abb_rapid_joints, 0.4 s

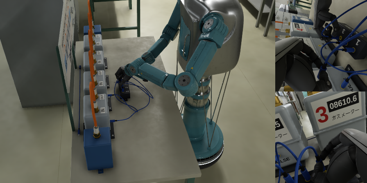R joints 18 13 -53 87 -39 -36 134, 499 12 66, 44 73 -52, 86 -50 3, 2, tips 18 34 107, 19 57 107, 7 45 62. L joints 49 43 -61 102 62 -42 -53, 520 127 146, 54 0 -84, 0 100 0, 2, tips 18 -34 106, 19 -57 108, 6 -46 62. Torso joints 338. Base. Camera 590 1507 1204, -10 -77 -63, -99 13 -1
T_ROB_R: MoveAbsJ [18.1,13.5,-53.1,86.9,-39.5,-35.8,134.2], vmax, fine, tool0;
T_ROB_R: g_MoveTo 2.1;
T_ROB_R: Set_thumb [18.1,33.9,106.7];
T_ROB_R: Set_index [18.8,56.7,107.5];
T_ROB_R: Set_middle [6.6,45.4,62.1];
T_ROB_L: MoveAbsJ [48.8,43.1,-61.0,101.6,61.8,-42.3,-53.5], vmax, fine, tool0;
T_ROB_L: g_MoveTo 2.1;
T_ROB_L: Set_thumb [18.5,-34.0,106.4];
T_ROB_L: Set_index [19.2,-56.7,107.7];
T_ROB_L: Set_middle [6.3,-45.5,62.3];
Set_torso [337.7];
Set_base [0.0,0.0,0.0];

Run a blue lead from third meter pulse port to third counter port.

T_ROB_R: MoveAbsJ [17.6,13.0,-52.6,85.4,-41.0,-34.6,135.3], vmax, fine, tool0;
T_ROB_R: g_MoveTo 0.0;
T_ROB_R: Set_thumb [20.0,52.9,94.8];
T_ROB_R: Set_index [22.5,39.7,95.5];
T_ROB_R: Set_middle [6.6,45.4,63.1];
T_ROB_L: g_MoveTo 0.5;
T_ROB_L: Set_thumb [18.7,-42.3,101.5];
T_ROB_L: Set_index [20.4,-49.0,103.1];
T_ROB_L: Set_middle [6.3,-45.6,62.3];
